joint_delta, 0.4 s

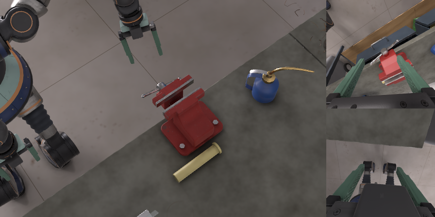R joints 115 9 -90 82 -66 97 -106, 411 9 999, 0 0 -100, 0 -100 0, 80. L joints 58 121 -49 118 108 -73 -22, 307 494 959, 36 0 -93, 41 90 16, 80. Torso joints 236. Camera 1016 77 2232, -37 25 -90, 60 80 -3

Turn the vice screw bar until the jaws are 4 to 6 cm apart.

R500500500500500500500500 L633592315530536623240500
